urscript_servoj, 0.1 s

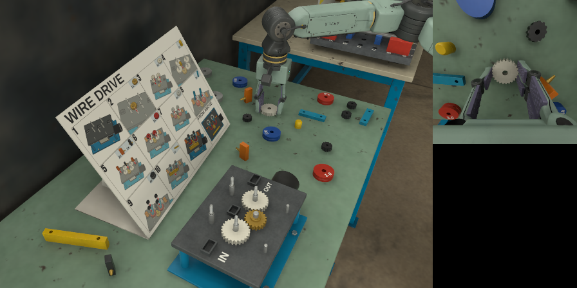R joints 44 98 -91 86 -82 90 -56, 800 -12 839, 0 0 -100, 99 13 0, 47. Torso joints 613. Base. Camera 484 856 1467, 38 -66 -65, -87 -49 0
servoj([0.7707, 1.7164, -1.5902, 1.4935, -1.4260, 1.5637, -0.9798])
rq_move(156)
set_torso([0.613])
set_base([0.000, 0.000, 0.0000])

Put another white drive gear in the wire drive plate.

servoj([0.7667, 1.7417, -1.5658, 1.4870, -1.4033, 1.5904, -1.0045])
rq_move(176)
set_base([0.000, 0.000, -0.0002])
